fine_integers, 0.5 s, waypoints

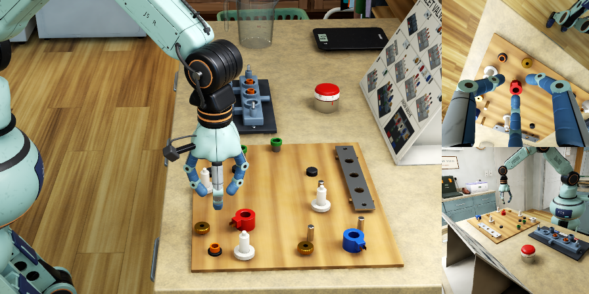R 363 -442 970, 1 0 -100, 27 96 0, 42, tips 0 -29 146, 25 15 146, -25 15 146. Base. Camera 38 -1484 1697, 26 82 -50, 95 -31 -2
36323,-44188,96957,4271,31071,62,4192,0,-2896,14619,2490,1463,14641,-2492,1491,14641,0,0,0

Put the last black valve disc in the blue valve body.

34229,-48463,92389,4128,31090,-115,4232,0,-2915,14611,2575,1515,14640,-2480,1494,14635,0,0,0
